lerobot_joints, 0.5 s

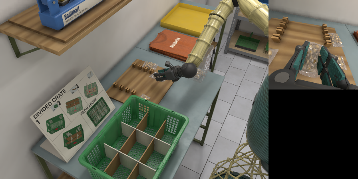R joints 101 41 48 125 20 73 122, 731 -178 106, 79 -12 -60, -18 -98 -4, 32. Torso joints 711. Camera 233 889 1134, 39 -60 -70, -85 -52 -2
{"j1.pos": 101.4, "j2.pos": 40.8, "j3.pos": 47.5, "j4.pos": 124.9, "j5.pos": 19.6, "j6.pos": 73.4, "j7.pos": 122.3, "grip.pos": 28, "t1.pos": 711.2}

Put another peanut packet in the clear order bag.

{"j1.pos": 109.2, "j2.pos": 49.5, "j3.pos": 53.1, "j4.pos": 129.8, "j5.pos": 42.0, "j6.pos": 76.1, "j7.pos": 123.9, "grip.pos": 28, "t1.pos": 711.2}
